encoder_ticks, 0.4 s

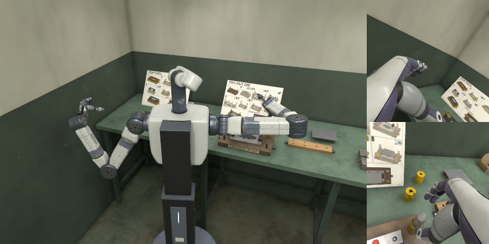R joints 64 105 -70 119 54 -59 91, 442 -552 168, 28 12 -95, 54 -84 5, 57, tips 15 10 124, 23 83 126, 7 83 125, -10 40 66, -21 39 59. L joints -5 29 95 131 90 -88 49, 268 519 355, 84 -49 -23, -54 -79 -28, 96, tips 15 12 123, 21 -106 124, 4 -106 125, -13 -107 122, -28 -104 102. Torso joints 699. Base. Camera -1170 -144 1075, 86 9 -50, 9 -100 -3
2776,3246,1249,3405,2665,1381,3084,57,15,10,124,23,83,126,7,83,125,-10,40,66,-21,39,59,1989,2381,3126,3534,3071,1046,2604,96,15,12,123,21,-106,124,4,-106,125,-13,-107,122,-28,-104,102,699,0,0,2048

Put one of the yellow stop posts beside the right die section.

2768,3227,1293,3346,2716,1433,2846,58,15,10,124,23,83,126,7,83,125,-10,40,66,-21,39,60,1989,2381,3127,3533,3072,1046,2603,96,15,12,123,21,-106,124,4,-106,125,-13,-107,122,-28,-104,102,699,0,0,2048
